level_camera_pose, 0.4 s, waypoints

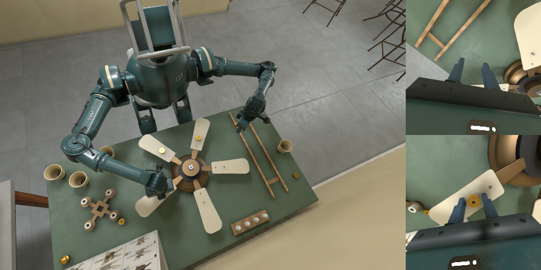R -91 911 134, 0 100 0, 96 0 29, 37. L 285 829 444, 0 100 0, -55 0 -84, 40. Base. Camera 1024, 10 90 43, 99 -11 0
R477728283500600500596500529037 L571707361500600500445500416040 B500500500

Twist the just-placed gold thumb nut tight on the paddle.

R478728284500600500595500531000
